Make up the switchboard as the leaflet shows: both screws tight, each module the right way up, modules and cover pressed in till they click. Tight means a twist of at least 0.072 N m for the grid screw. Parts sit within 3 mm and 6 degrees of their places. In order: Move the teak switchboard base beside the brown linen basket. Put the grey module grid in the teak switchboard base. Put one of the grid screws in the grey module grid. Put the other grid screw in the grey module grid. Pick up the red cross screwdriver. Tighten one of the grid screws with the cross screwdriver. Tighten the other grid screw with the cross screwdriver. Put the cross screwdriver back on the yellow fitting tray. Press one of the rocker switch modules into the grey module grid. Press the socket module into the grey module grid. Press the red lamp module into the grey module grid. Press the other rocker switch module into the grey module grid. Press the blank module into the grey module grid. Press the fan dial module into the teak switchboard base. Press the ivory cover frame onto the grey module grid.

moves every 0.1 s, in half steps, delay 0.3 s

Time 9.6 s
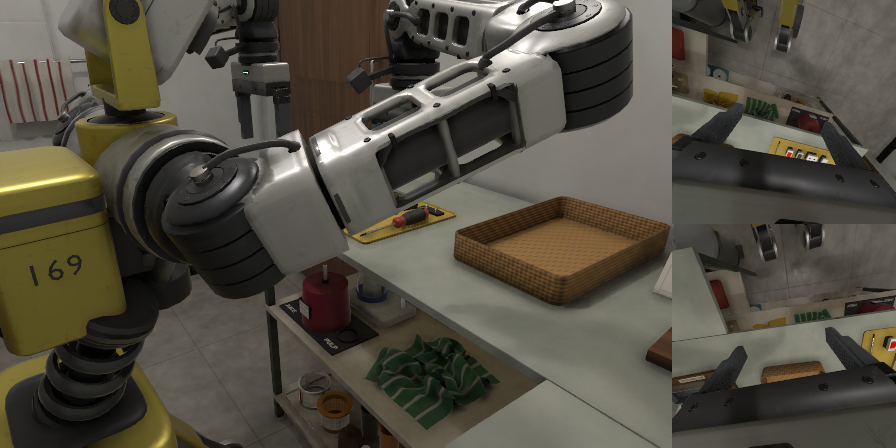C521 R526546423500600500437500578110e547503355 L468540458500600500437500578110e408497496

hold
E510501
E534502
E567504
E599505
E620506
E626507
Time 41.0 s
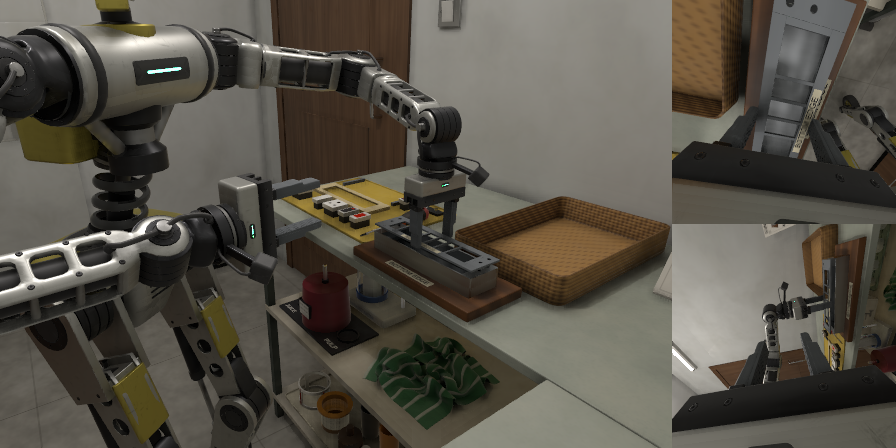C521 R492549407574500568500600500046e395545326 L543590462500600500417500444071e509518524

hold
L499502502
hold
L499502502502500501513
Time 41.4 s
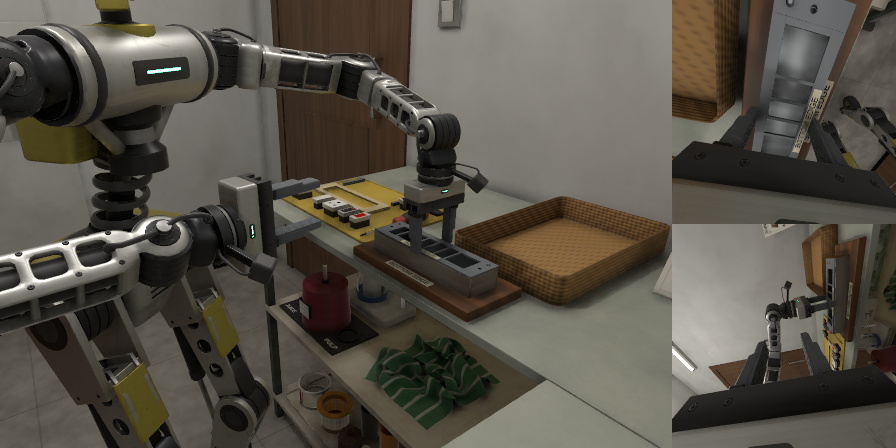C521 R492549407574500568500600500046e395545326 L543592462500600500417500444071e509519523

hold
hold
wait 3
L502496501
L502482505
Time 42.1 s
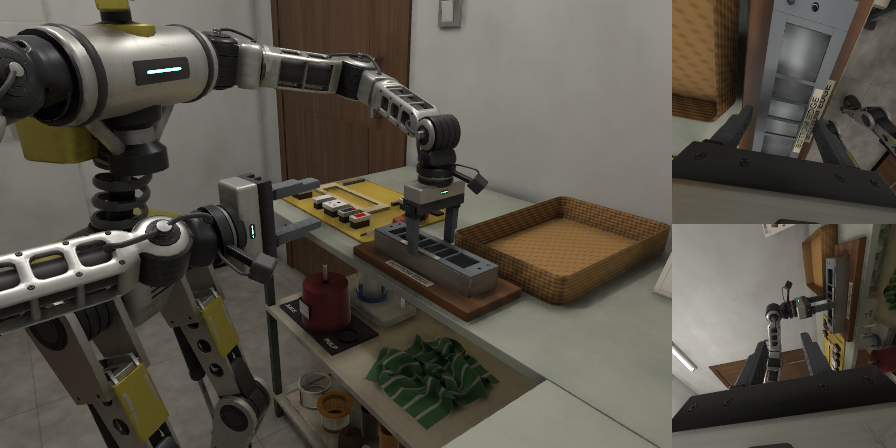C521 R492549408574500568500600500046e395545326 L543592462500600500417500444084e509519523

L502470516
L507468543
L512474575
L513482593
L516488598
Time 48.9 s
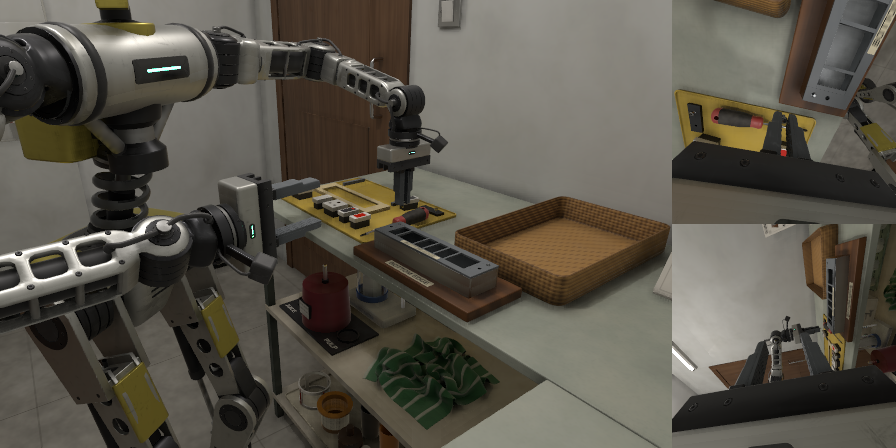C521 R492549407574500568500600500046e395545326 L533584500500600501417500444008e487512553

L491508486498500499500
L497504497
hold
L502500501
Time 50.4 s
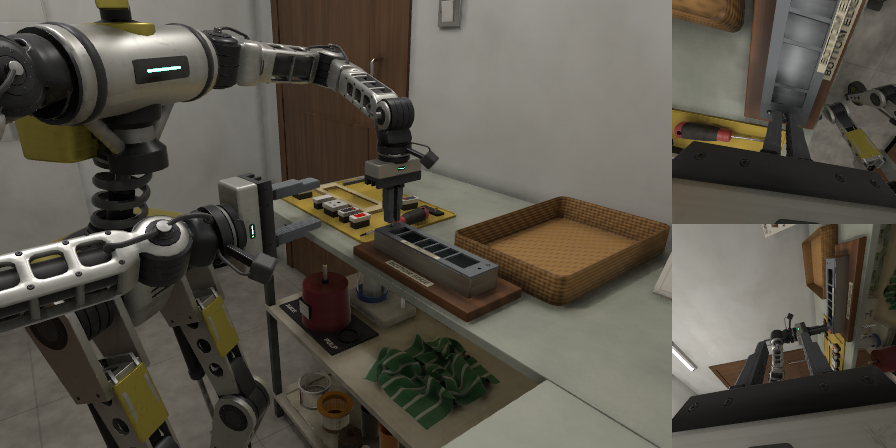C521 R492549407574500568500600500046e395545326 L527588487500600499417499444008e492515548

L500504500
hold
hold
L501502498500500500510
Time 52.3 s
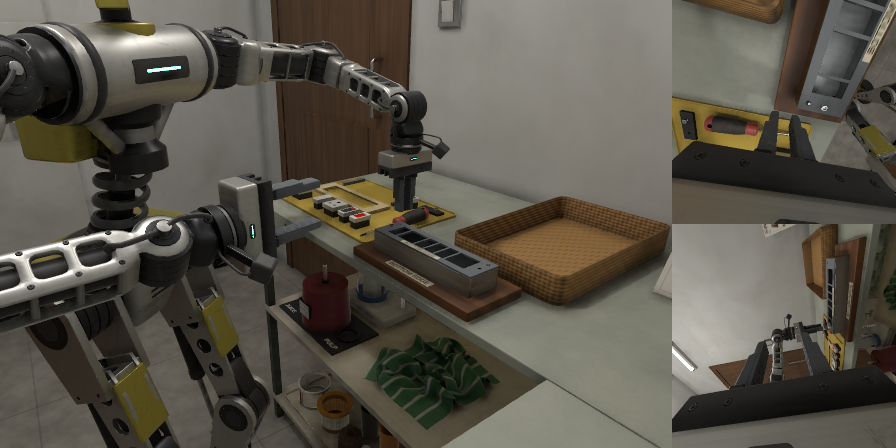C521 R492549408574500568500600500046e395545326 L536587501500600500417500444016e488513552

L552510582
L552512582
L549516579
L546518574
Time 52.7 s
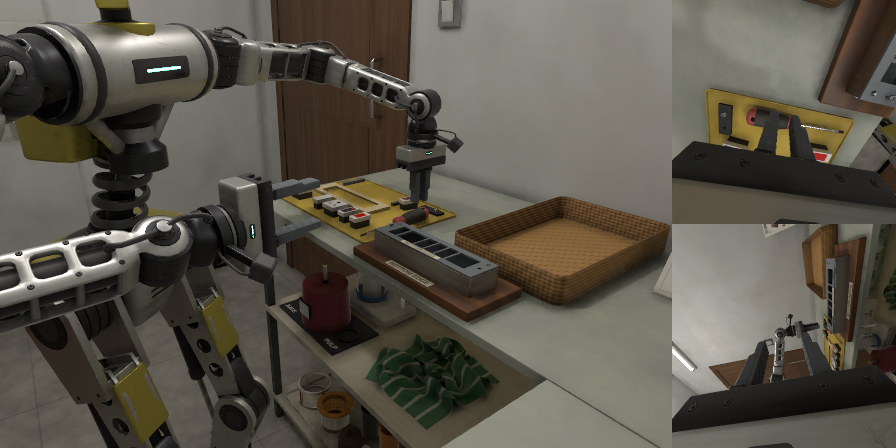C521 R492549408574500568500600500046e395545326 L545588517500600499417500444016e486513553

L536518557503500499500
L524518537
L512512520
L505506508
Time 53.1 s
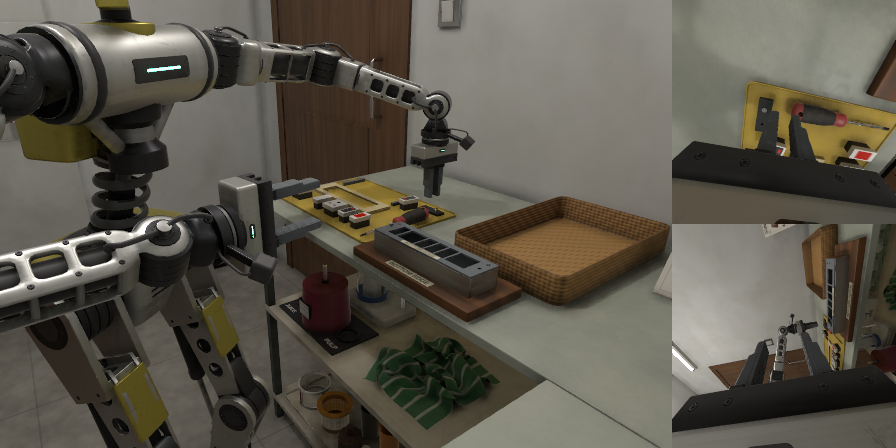C521 R492549407574500568500600500046e395545327 L557592537500600499417499444016e490514550

hold
hold
hold
L500520500
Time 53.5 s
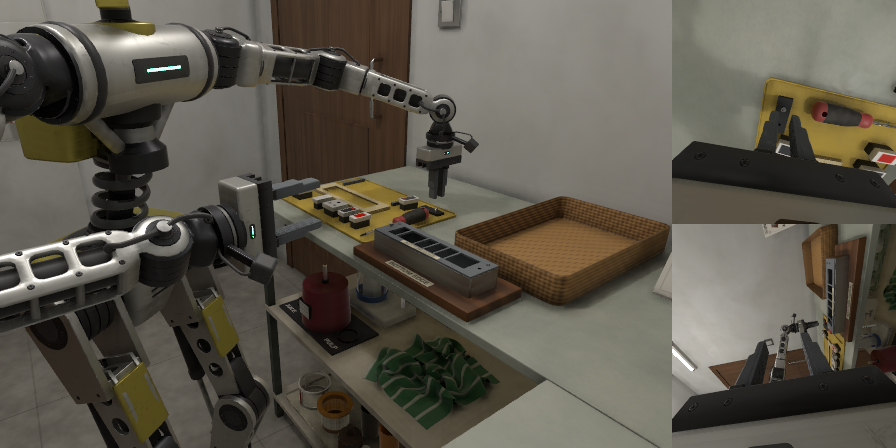C521 R492549407574500568500600500046e395545327 L561594542500600500417500444016e493516548

L500538500
L500544500
L500534500498500499500
L500520500
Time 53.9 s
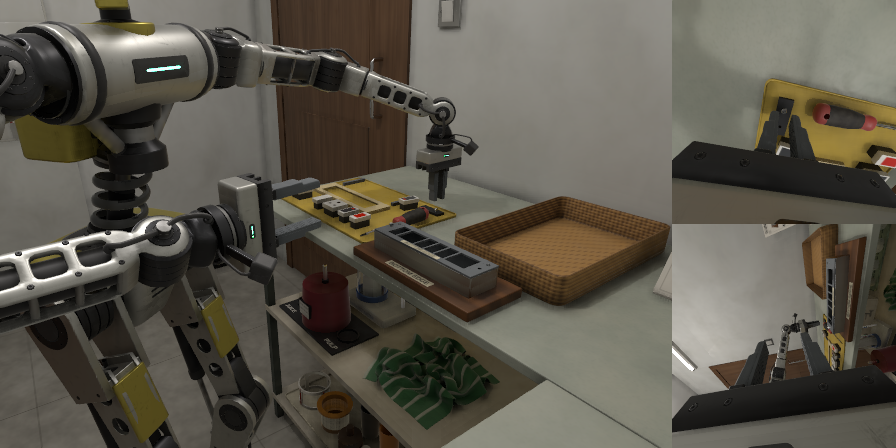C521 R492549407574500568500600500046e395545327 L561597542500600501417500444016e493517547

hold
hold
hold
L500500500500500500484
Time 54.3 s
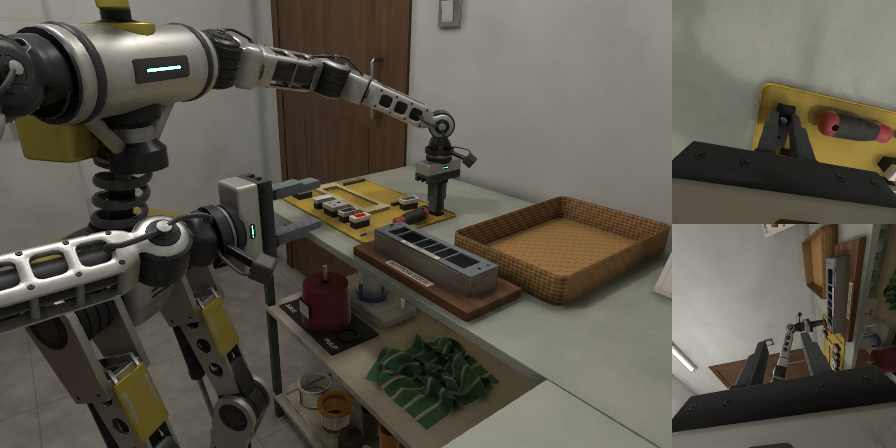C521 R492549408574500568500600500046e395545327 L561603542500600500417500444016e494520545

hold
hold
hold
hold
hold
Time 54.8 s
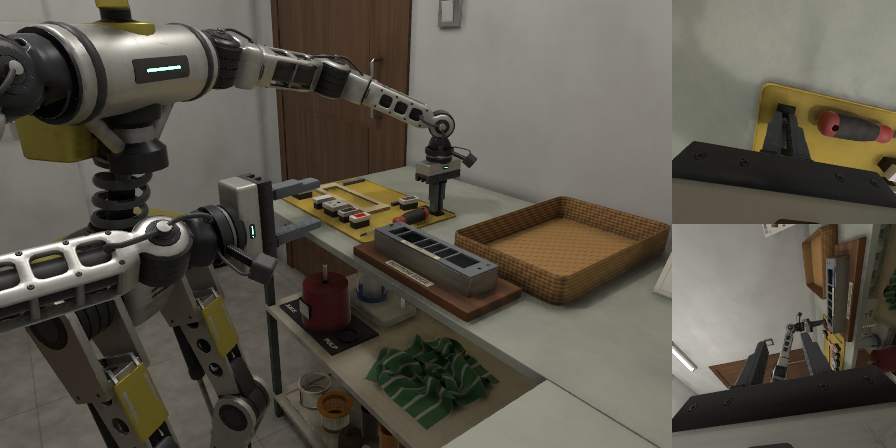C521 R492549407574500568500600500046e395545327 L561603542500600500417500444008e494520545

L500488500
L500470500
L499450485
L499438459
L501440432
L499454409
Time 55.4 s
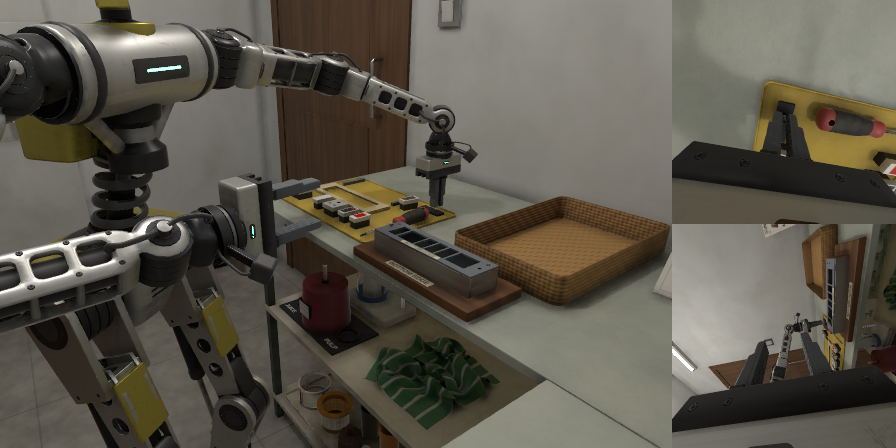C521 R492549407574500568500600500046e395545327 L561600542501600500417500444008e494519546

L499466397
L499474392499500502500e528492472
L498480390e533492465
L498484388
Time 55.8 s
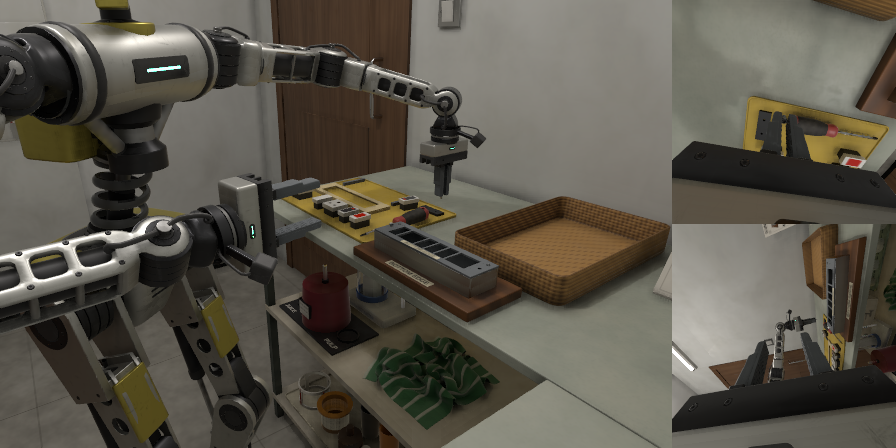C521 R492549407574500568500600500046e395545327 L561587526501600500417501444008e493515547

L498488390
L500492390
L498494388
L498494388
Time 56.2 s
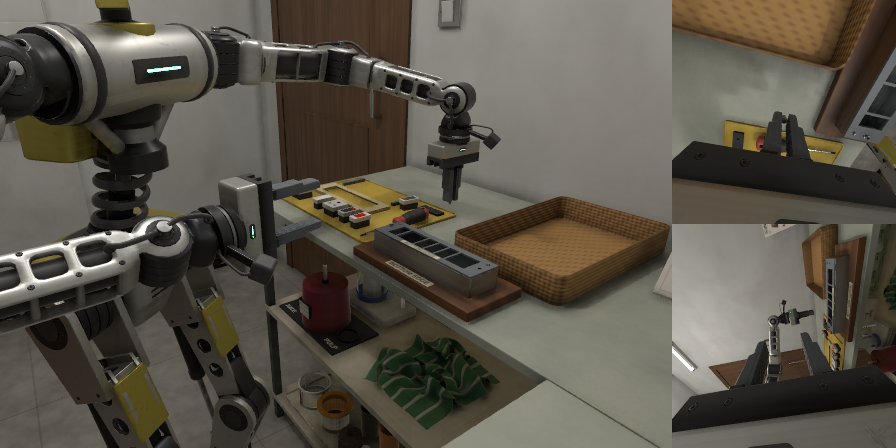C521 R492550408574500568500600500046e395545327 L561583505500600500417500444008e499513540

L498498388
L500500389
L498502390
L498504390
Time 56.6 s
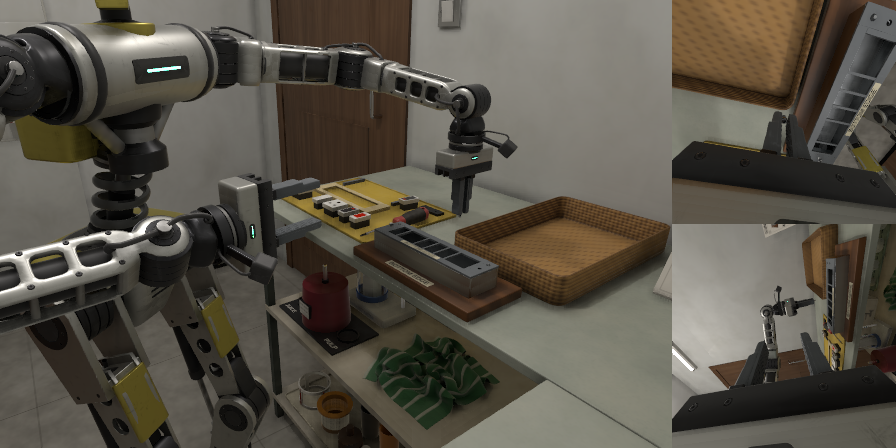C521 R492549408574500568500600500046e395545326 L560582478500600500417500444008e507514528

L499510392
L499514399
L500516418
L499518446
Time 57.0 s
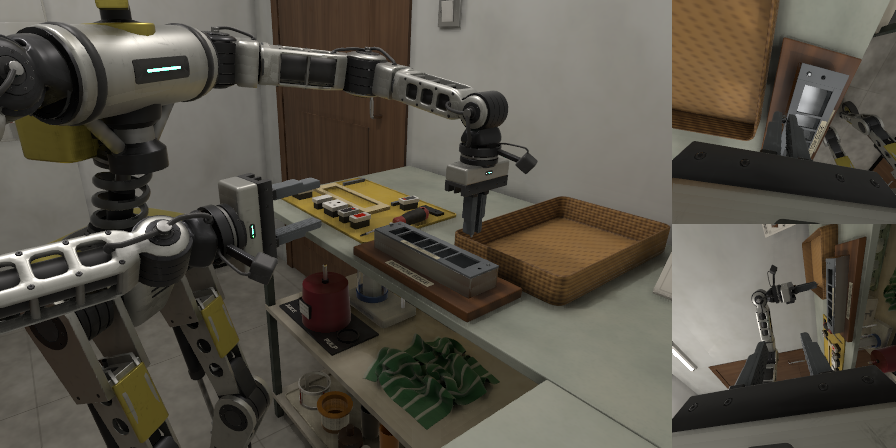C521 R492549408574500568500600500046e395545326 L560582454500600500417500444008e513516510

L500516472
L500508489
hold
hold
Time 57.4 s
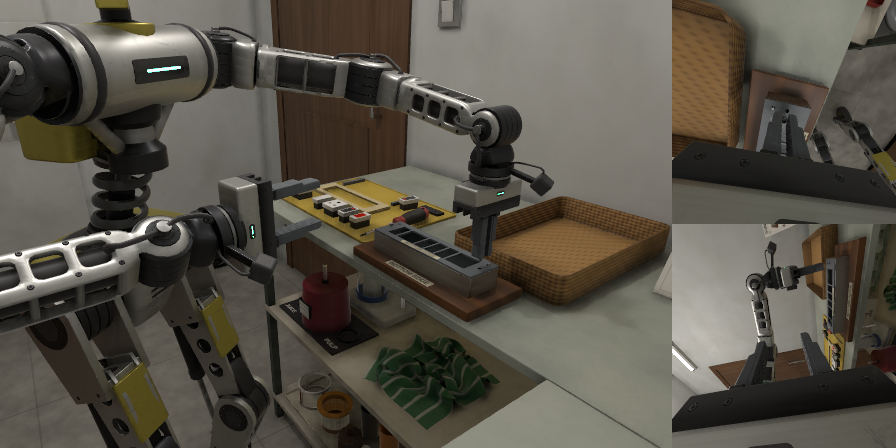C521 R492549407574500568500600500046e395545326 L560586438500600500418500443008e515519494

hold
L499506502
L497512501502502501500
L497516501
L500514500
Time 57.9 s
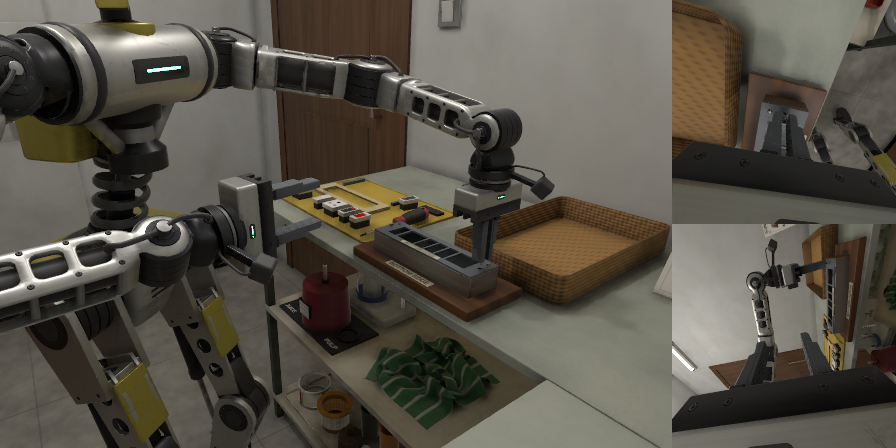C521 R492549407574500568500600500046e395545326 L560587438500600500417500444008e515519492

L500512500
L500508500
L500504500
L500502500
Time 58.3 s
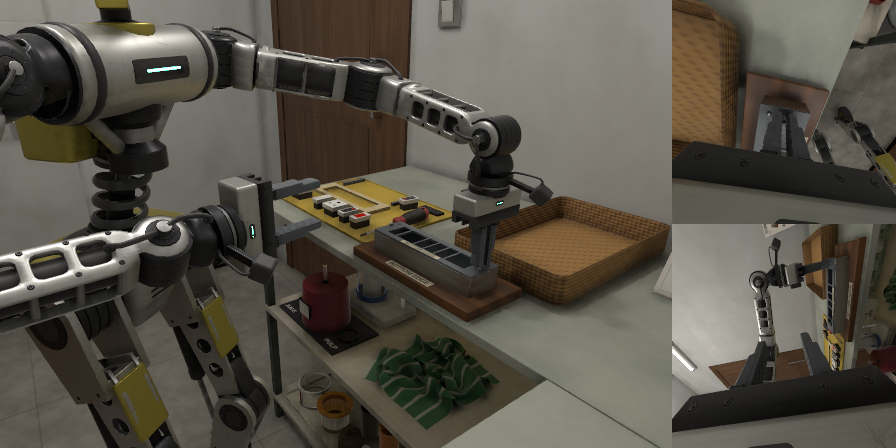C521 R492549407574500568500600500046e395545326 L560589438500600500417500444008e514520492

hold
hold
L500502500500500500510
L500502500500500500508
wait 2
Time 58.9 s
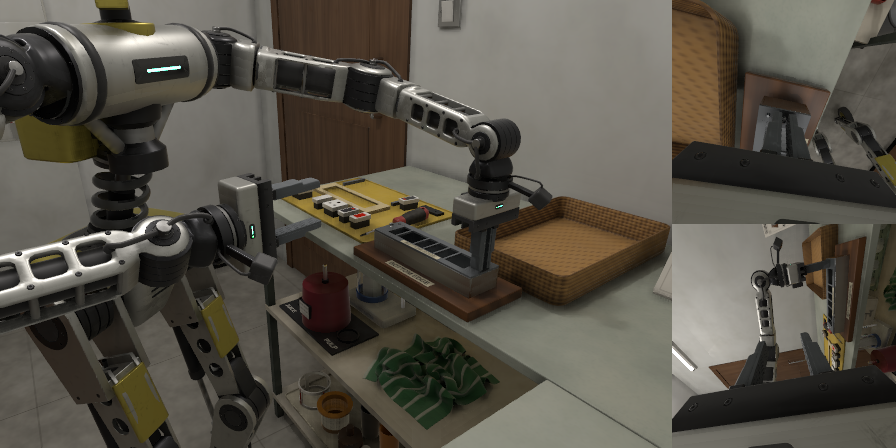C521 R492549407574500568500600500046e395545326 L560591438500600500417500444008e514521492

hold
hold
L500492504500502500500
L498478512500506500500
L495472535500518500500
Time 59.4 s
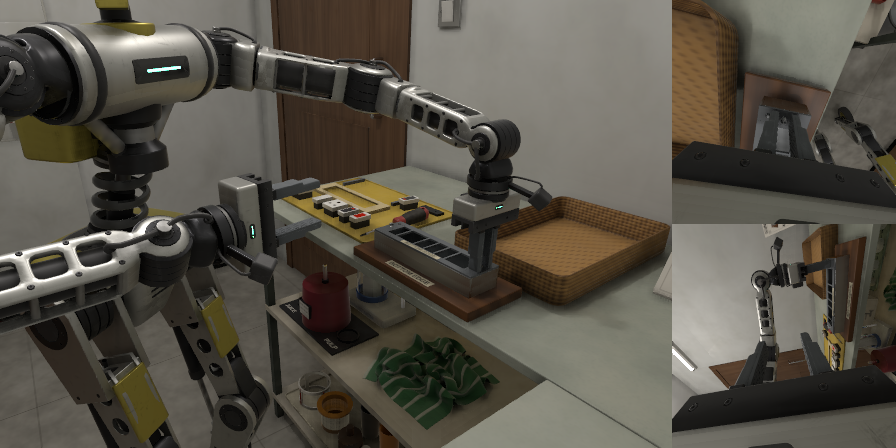C521 R492549407574500568500600500046e395545326 L560591438500600500417500444016e514521492

L491480567500532500500e498478577
L488488592500542500500
L486492602500548500500
L485496606499550502500
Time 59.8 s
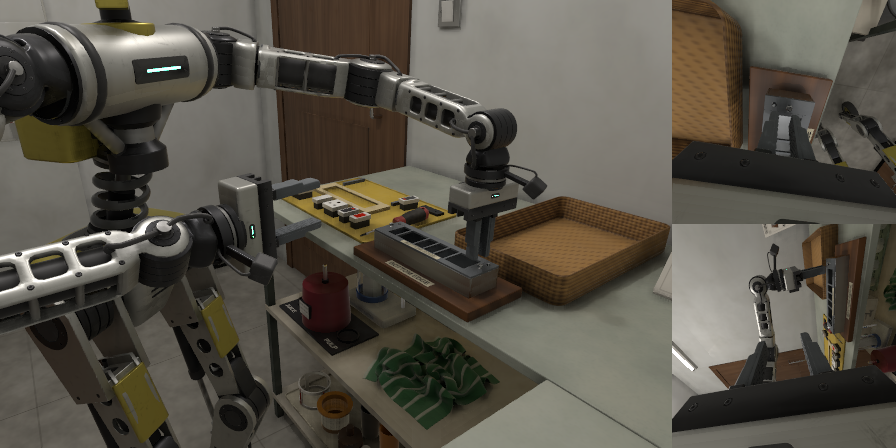C521 R492549407574500568500600500046e395545326 L559587443500600501412500453016e515519496

L485498606499550502500
L485502604500550500500
L486504604500550500500
L485504604502550501500
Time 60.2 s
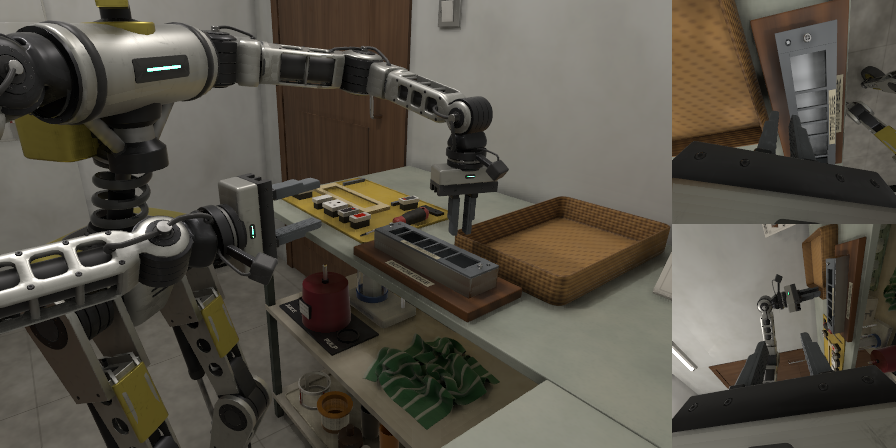C521 R492549407574500568500600500046e394545327 L556585465500600500401500487016e511516517

L485504604502550501500
L486506604499550502500
L485508604499548502500
L486510604500550500500
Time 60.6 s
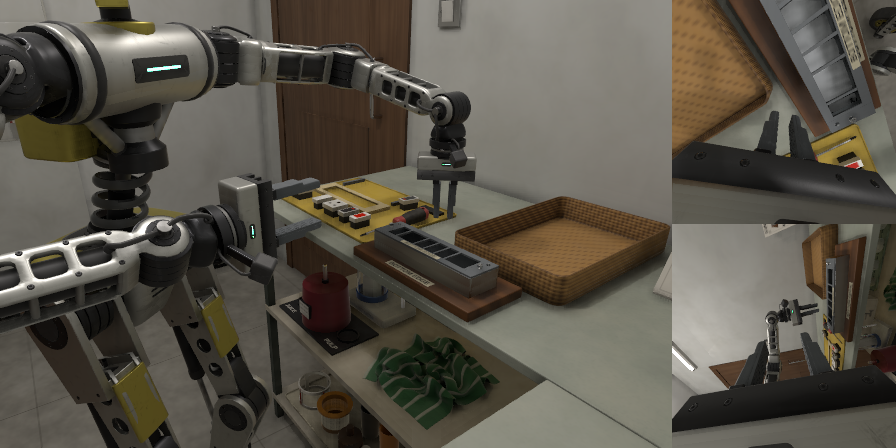C521 R492549407574500568500600500046e394545327 L553586485501600500402501519016e503514535

L485512604500550500500
L487516600500548500500
L488522592502546501500
L490526571502538501500
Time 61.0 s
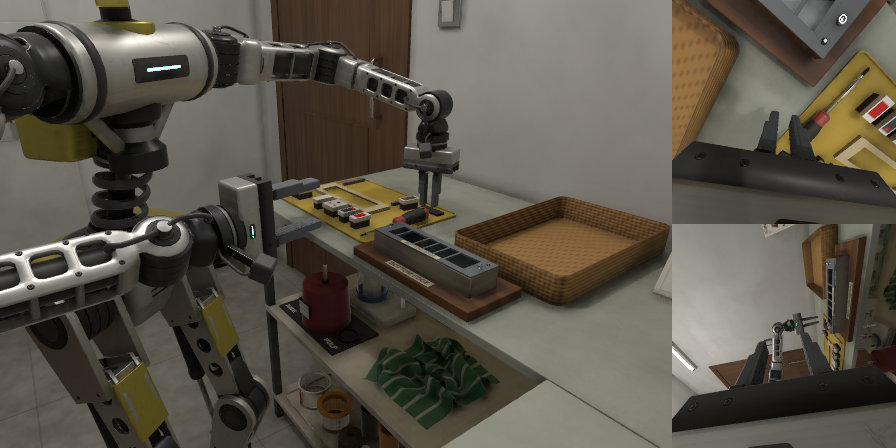C521 R492549407574500568500600500046e394545327 L549588511500600500418500558016e493513548

L493526545500526500500
L498518523500514500500
L499508508500506500500
hold
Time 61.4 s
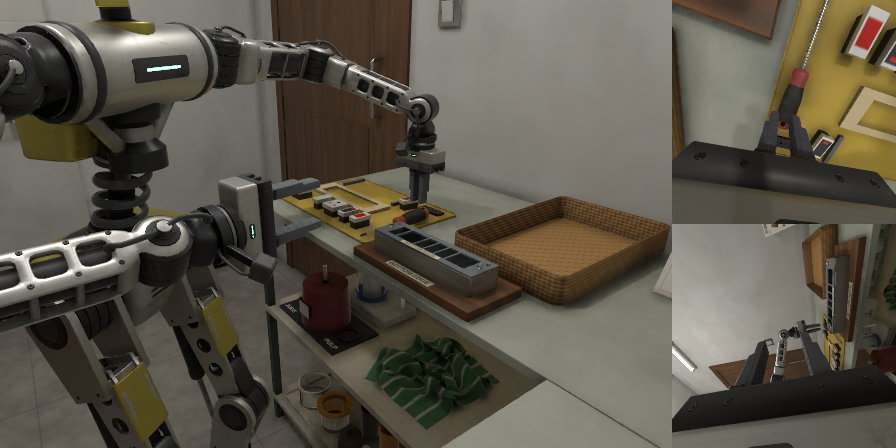C521 R492549408574500568500600500046e394545327 L546592528500600500439500580016e485512555

L500500500
hold
L500500500500500500532
hold
hold
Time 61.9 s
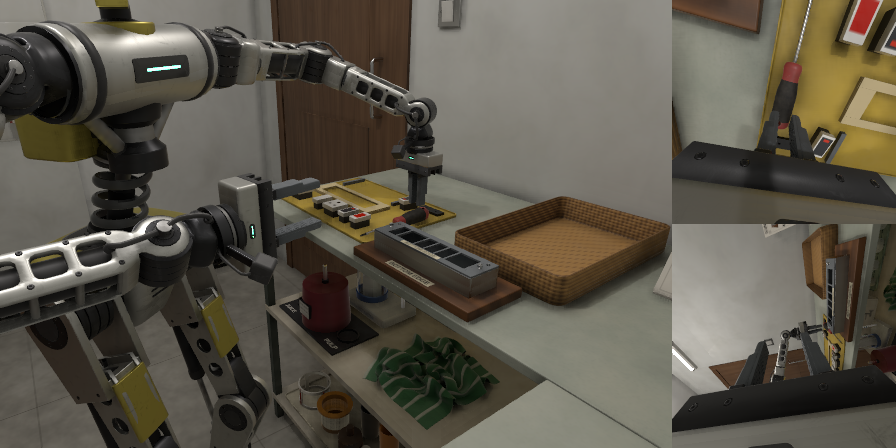C521 R492549407574500568500600500046e394545327 L546594530500600499443500582016e484513555

hold
L501506498
L500518496503500499500
L500528496503502499500
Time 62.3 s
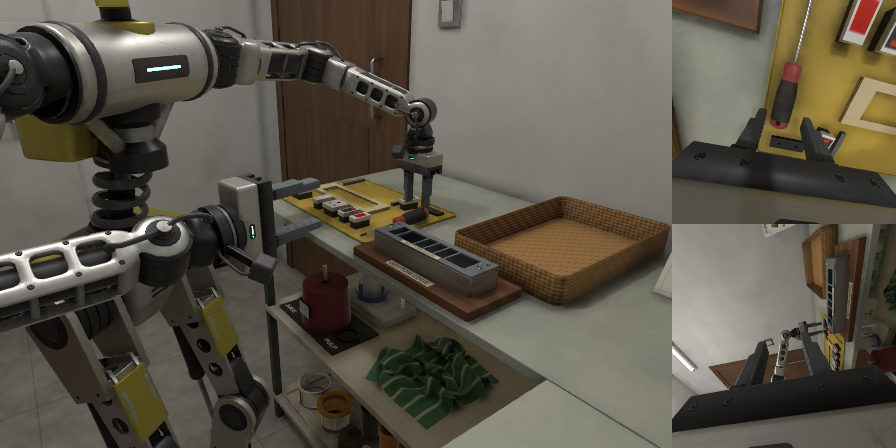C521 R492549407574500568500600500046e394545327 L546594530500600499443500582048e484513555

L500532496
L498530499
L500524500
L500516500
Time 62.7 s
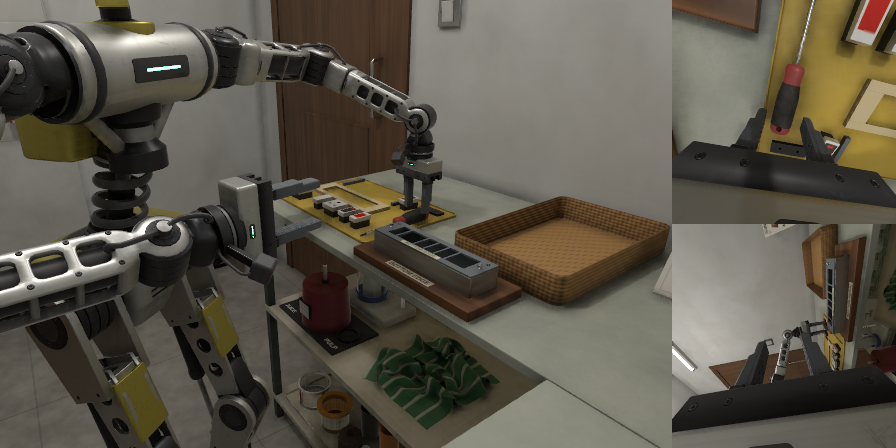C521 R492549407574500568500600500046e394545327 L546598529500600501444500583048e485514554

hold
hold
hold
R500500500500500500503 L500500500500500500460
